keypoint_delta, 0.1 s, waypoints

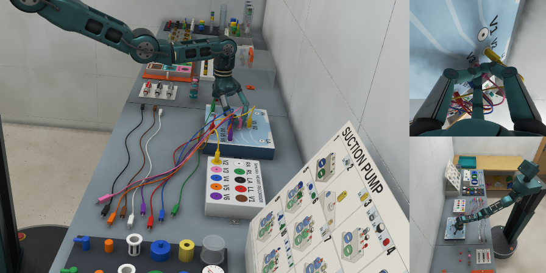R 163 637 1295, 39 73 -56, 40 -68 -61, 1, tips 0 0 147, 11 6 151, -12 7 151. Base. Camera 705, 4 48 88, 100 -9 0

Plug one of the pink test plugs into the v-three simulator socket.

R501505497497506507502499499t500507496i479488485m521488486 B500500500
